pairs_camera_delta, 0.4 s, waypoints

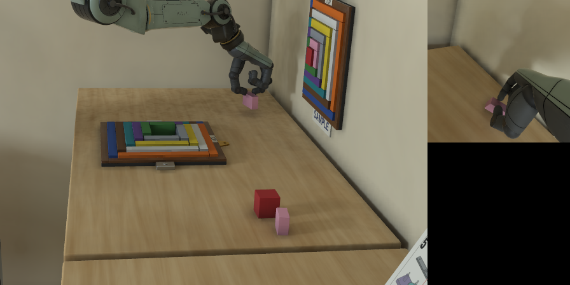R 101 -128 1907, -4 94 33, 94 -7 33, 5, tips 22 37 129, 24 70 131, 8 52 78, -13 50 70. Base. Camera 542, 5 -94 -33

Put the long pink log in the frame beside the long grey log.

position x=-28 y=-18 z=-53 rotation rx=-0.4 ry=+1.6 rz=+0.6 grip=-5 thumb thumb_x=+1 thumb_y=+7 thumb_z=-3 index index_x=+1 index_y=-6 index_z=-3 middle middle_x=+0 middle_y=+2 middle_z=-2 ring ring_x=+0 ring_y=+1 ring_z=-2 | base forward=+0 left=+0 turn_left=+0.0
